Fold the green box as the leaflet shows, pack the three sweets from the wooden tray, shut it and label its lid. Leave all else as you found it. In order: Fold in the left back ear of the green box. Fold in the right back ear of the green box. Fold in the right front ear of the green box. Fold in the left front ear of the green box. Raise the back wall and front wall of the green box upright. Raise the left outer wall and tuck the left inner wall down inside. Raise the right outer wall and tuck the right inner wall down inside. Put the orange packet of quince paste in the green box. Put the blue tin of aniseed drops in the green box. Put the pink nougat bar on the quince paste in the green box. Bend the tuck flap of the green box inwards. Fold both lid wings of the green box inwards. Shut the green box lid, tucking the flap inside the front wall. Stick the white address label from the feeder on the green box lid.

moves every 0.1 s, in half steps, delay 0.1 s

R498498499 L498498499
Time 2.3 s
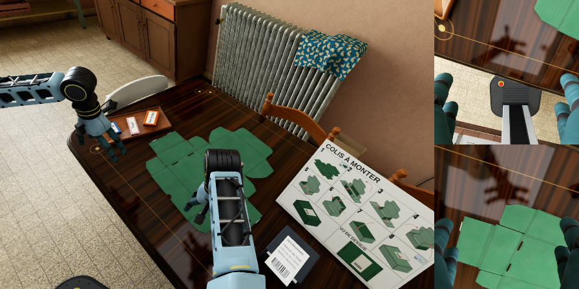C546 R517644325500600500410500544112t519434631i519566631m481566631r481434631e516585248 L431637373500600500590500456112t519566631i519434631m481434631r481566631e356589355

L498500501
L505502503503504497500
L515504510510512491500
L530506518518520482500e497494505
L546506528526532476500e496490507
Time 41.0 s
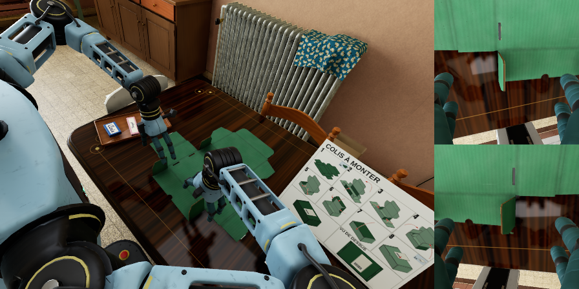C546 R511648338486598516565521427111t519435631i519562632m481562631r481438631e542574259 L471648384513598484565479427112t519566631i519434631m481434631r481566631e399567421

R502500501t500506500i500495500m500495500r500505500 L498500499502500499500t500494500i500505500m500505500r500495500
R520498517498500499500t500506500m500495500r500505500 L497502497508498498500
R537498535494500495500t500505500m500496500r500505500 L498506494515498494500t500495500i500504500m500504500r500495500e512486497
R552496549492500494500t500505500i500495500m500496500r500504500 L498508492519498492500t500495500i500504500m500504500r500495500
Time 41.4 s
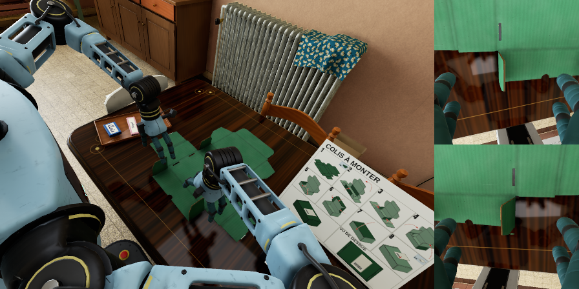C546 R511648339486598516565521427108t519438631i519562631m481563631r481437631e542574260 L471648384514598484565479426109t519562631i519437631m481436631r481564631e399567421

R560496555491500492500t500505500i500495500m500496500r500505500 L498510492522498491500t500495500i500504500m500504500r500495500
R563494559493500492500t500505500i500495500m500496500 L498510492522498489500t500495500i500504500m500504500r500496500
R563494559493500492500t500505500i500496500m500496500r500504500 L498512492522498489500t500495500i500504500m500504500r500496500
R561494559494500493500t500505500i500496500m500496500r500504500 L498512492522498489500t500495500i500504500m500504500r500496500
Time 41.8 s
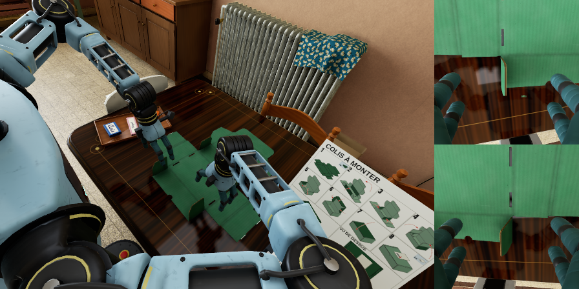C546 R521648347490599511565515426094t519445631i519555631m481557631r481444631e542574269 L471650383518598496565485425096t519555631i519442632m481442631r481557631e401564420

R563496559493500492500t500505500i500496500m500496500r500504500 L500510492522498491500t500495500i500504500m500504500r500496500
R564496560493500492500t500505500i500496500m500496500r500504500 L500512492522498491500t500495500i500503500m500504500r500496500
R564494560493500492500t500505500i500496500m500496500r500504500e484496573 L498512492522498491500t500495500i500503500m500504500r500496500
R563494559493500492500t500505500i500495500m500496500r500504500 L498514492522498489500t500495500i500504500m500504500r500496500
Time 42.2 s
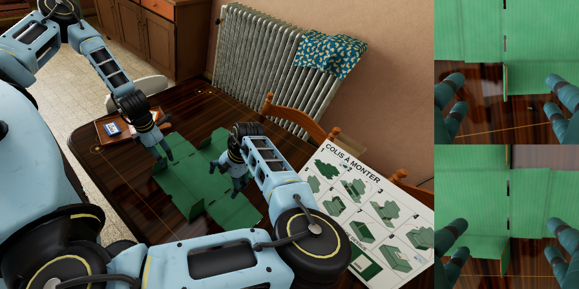C546 R531647357493600507566510425083t519451631i519551631m481553631r481448631e541574279 L472652382523597508565491425086t519549631i519447632m481447631r481552631e405564420

R561496559493500492500t500505500m500496500r500504500 L498514494523498487500t500495500m500504500r500496500e537502491
R558502556493500492500t500505500i500495500m500496500r500504500 L498516494521498487500t500495500i500504500m500504500r500496500
R555512551495500491500t500505500i500495500m500496500r500504500 L498520494521498487500t500495500i500504500m500504500r500496500
R545526541496500493500t500505500i500495500m500496500r500504500 L498524494521498486500t500495500m500504500r500496500
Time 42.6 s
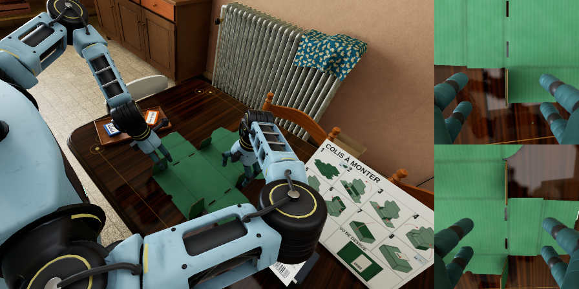C546 R541647366497600502566504425072t519457631i519546631m481548631r481452631e538574290 L472654382529594520566496425076t519542631i519451632m481451631r481548631e411564419

R534536530t500505500i500495500m500496500r500505500 L498526494520498484500t500495500i500504500m500504500r500495500
R520544519499500496500t500505500i500495500m500496500r500505500 L499530496518500484500t500495500i500504500m500504500
R511548509t500505500i500495500m500496500r500505500 L499532496518500482500t500495500i500504500m500504500r500495500
R505548503t500505500i500495500m500496500r500505500 L499534496518500482500t500495500i500504500m500504500r500495500
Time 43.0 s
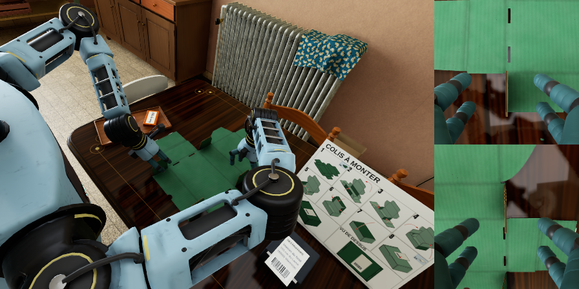C546 R548652372499600500566501425060t519464631i519540631m481544631r481458631e534578299 L472658382535588531566500425065t519536631i519455631m481456631r481543631e416568418

R502546499t500505500i500495500m500496500r500505500 L499536496517500480500t500495500i500504500m500504500r500495500
R499546498t500505500i500495500m500496500r500505500 L499536496515500481500t500495500i500504500m500504500r500495500
R498544499t500505500i500495500m500495500r500505500 L497536497516500483500t500495500i500504500m500504500r500495500e532544488
R498532499t500505500i500495500m500495500r500505500 L497526497511500486500t500495500i500504500m500504500r500495500e526530490
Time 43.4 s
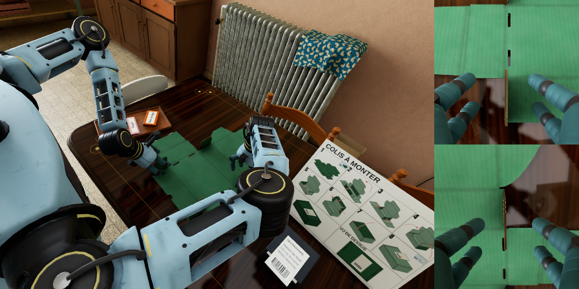C546 R548658373500600500566500425050t519469631i519535631m481540631r481462631e533583301 L472663382543582538566500425056t519531631i519459631m481460631r481538631e421575417

Rt500505500i500495500m500495500r500505500 Lt500495500i500504500m500505500r500495500e514518492
Rt500505500i500495500m500495500r500505500 Lt500495500i500505500m500505500r500495500
Rt500505500i500495500m500495500r500505500 Lt500495500i500505500m500505500r500495500
Rt500505500i500495500m500495500r500505500 Lt500495500i500505500m500505500r500495500
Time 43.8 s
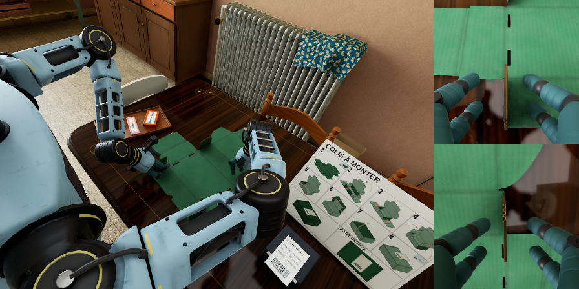C546 R548663373500600500566500425038t519475631i519530631m481535631r481468631e532585301 L472667381548577542566500425045t519525631i519463631m481464631r481533631e424579415

Rt500505500i500494500m500495500r500506500 Lt500495500i500505500m500505500r500495500
Rt500505500i500494500m500494500r500506500 Lt500495500i500505500m500506500r500494500
R498498499t500505500i500494500m500494500r500506500 Lt500495500i500506500m500506500r500494500
Rt500505500i500494500m500494500r500506500 Lt500495500i500506500m500506500r500494500
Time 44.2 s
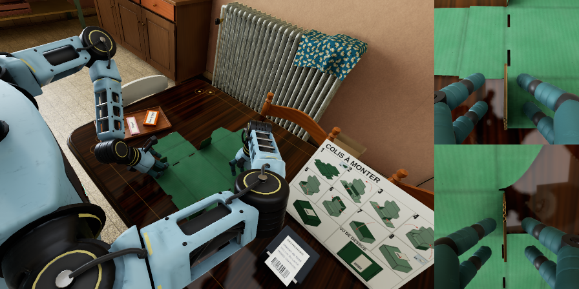C546 R548663373500600500566500425026t519482631i519524631m481529631r481474631e532585301 L472667381548577542566500425034t519518631i519469632m481470632r481527631e424579415

Rt500505500i500494500m500494500r500506500 Lt500495500i500506500m500506500r500494500
R498498499t500505500i500494500m500494500r500506500 Lt500495500i500506500m500506500r500494500
Rt500505500i500494500m500494500r500506500 Lt500495500i500506500m500506500r500494500
Rt500505500i500494500m500494500r500506500 Lt500495500i500506500m500506500r500494500
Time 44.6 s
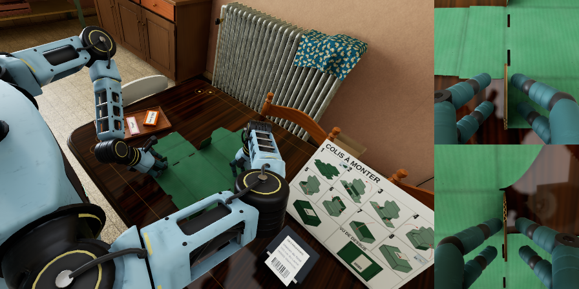C546 R548663373500600500566500425013t519488631i519517631m481522631r481481631e532585302 L472667381548577542566500425021t519512631i519475632m481477632r481520631e424579415

Rt500505500i500494500m500494500r500506500 Lt500495500i500506500m500506500r500494500
Rt500504500i500494500m500494500r500506500 Lt500496500i500506500m500506500r500494500
Rt500501500i500497500m500494500r500506500 Li500506500m500506500r500494500
R498500499i500499500m500494500r500506500 Li500506500m500506500r500494500
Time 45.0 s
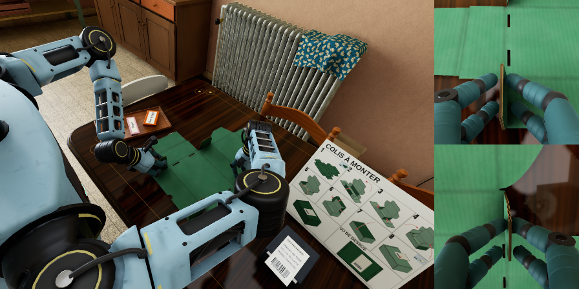C546 R548663373500600500566500425001t519493631i519511632m481515632r481488631e532585302 L472667381548577542566500425007t519506631i519482632m481484632r481513631e424579415

Ri500500499m500494500r500506500 Li500506500m500506500r500494500
Rm500494500 Li500507500m500506500r500495500
Rt500507497i500489495m500491496r500508496 Lt500498499i500503499m500503499r500498499
Rt500516492i500474487m500477487r500521487 Lt500488494i500517491m500517491r500484491
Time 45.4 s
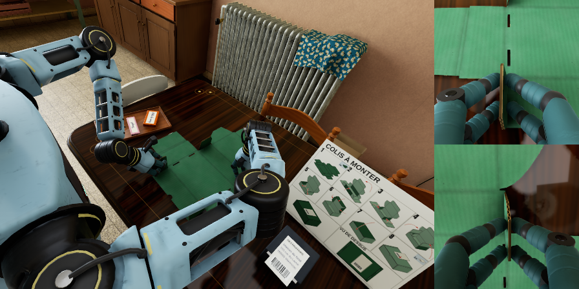C546 R548663373500600500566500425001t519493632i519511632m481510632r481494632e532585302 L472667381548577542566500425000t519505631i519489632m481490632r481507632e424579415

R498498499501500498500t500524485i500464476m500466475r500533475 L500500500t500479487i500529481m500529481r500471480
R491496492511500486500t500525484i500464474m500465474r500534473 Lt500475483i500536474m500535474r500465473
R485494486520500475500 Lt500476484i500535475
R479492479530500466500
